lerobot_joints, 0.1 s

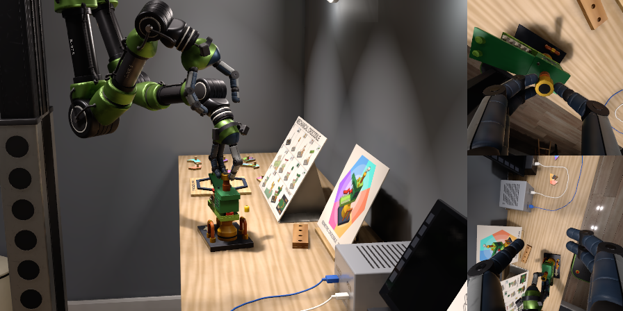R joints 46 2 140 37 -92 133, 424 -465 444, 33 -23 -92, -93 -26 -27, 65, tips 0 -42 145, 12 41 147, -12 41 146. L joints -47 18 80 7 -59 169, 460 -206 207, 0 0 -100, 55 -83 0, 24, tips 0 22 144, 12 -20 146, -12 -20 146. Torso joints 817. Base. Camera 327 -1887 650, 9 97 -23, 100 -9 -1
{"right_j1.pos": 46.0, "right_j2.pos": 1.5, "right_j3.pos": 140.0, "right_j4.pos": 37.3, "right_j5.pos": -92.3, "right_j6.pos": 132.9, "right_grip.pos": 52, "right_thumb_x.pos": 0.0, "right_thumb_y.pos": -41.8, "right_thumb_z.pos": 145.2, "right_index_x.pos": 11.5, "right_index_y.pos": 40.9, "right_index_z.pos": 146.5, "right_middle_x.pos": -11.5, "right_middle_y.pos": 40.6, "right_middle_z.pos": 146.4, "left_j1.pos": -47.2, "left_j2.pos": 18.4, "left_j3.pos": 80.4, "left_j4.pos": 6.9, "left_j5.pos": -59.0, "left_j6.pos": 169.5, "left_grip.pos": 19, "left_thumb_x.pos": 0.0, "left_thumb_y.pos": 21.6, "left_thumb_z.pos": 144.4, "left_index_x.pos": 11.5, "left_index_y.pos": -19.5, "left_index_z.pos": 146.3, "left_middle_x.pos": -11.5, "left_middle_y.pos": -19.6, "left_middle_z.pos": 146.5, "t1.pos": 817.5, "forward.pos": 0.0, "left.pos": 0.0, "turn_left.pos": 0.0}

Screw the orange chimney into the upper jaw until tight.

{"right_j1.pos": 46.1, "right_j2.pos": 1.5, "right_j3.pos": 140.0, "right_j4.pos": 37.3, "right_j5.pos": -92.3, "right_j6.pos": 132.9, "right_grip.pos": 52, "right_thumb_x.pos": 0.0, "right_thumb_y.pos": -42.1, "right_thumb_z.pos": 145.2, "right_index_x.pos": 11.5, "right_index_y.pos": 41.7, "right_index_z.pos": 146.5, "right_middle_x.pos": -11.5, "right_middle_y.pos": 41.1, "right_middle_z.pos": 146.4, "left_j1.pos": -47.1, "left_j2.pos": 18.4, "left_j3.pos": 80.4, "left_j4.pos": 7.7, "left_j5.pos": -59.2, "left_j6.pos": 168.3, "left_grip.pos": 19, "left_thumb_x.pos": 0.0, "left_thumb_y.pos": 24.6, "left_thumb_z.pos": 145.4, "left_index_x.pos": 11.5, "left_index_y.pos": -15.5, "left_index_z.pos": 146.3, "left_middle_x.pos": -11.5, "left_middle_y.pos": -20.6, "left_middle_z.pos": 146.5, "t1.pos": 817.5, "forward.pos": 0.0, "left.pos": 0.1, "turn_left.pos": 0.0}
